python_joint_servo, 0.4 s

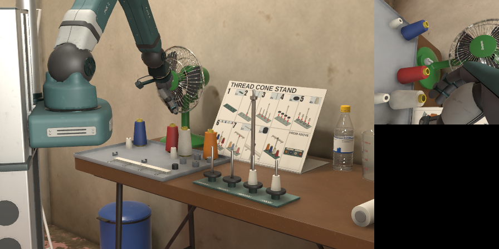R joints -57 33 111 -8 -38, 388 488 928, 43 -3 -90, 6 100 0, 31, tips 15 24 125, 24 70 126, 6 70 125. Torso joints 643. Base. Camera 114 -1384 1233, 17 97 -19, 99 -17 0
arm.servo_j([-0.994, 0.578, 1.945, -0.141, -0.669])
arm.gripper.move(0.031)
arm.move_thumb(0.015, 0.024, 0.125)
arm.move_index(0.024, 0.070, 0.126)
arm.move_middle(0.006, 0.070, 0.125)
torso.move(0.643)
base.move(0.000, 0.000, 0.000)

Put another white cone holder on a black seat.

arm.servo_j([-1.022, 0.783, 1.865, -0.279, -0.688])
arm.move_thumb(0.016, 0.024, 0.125)
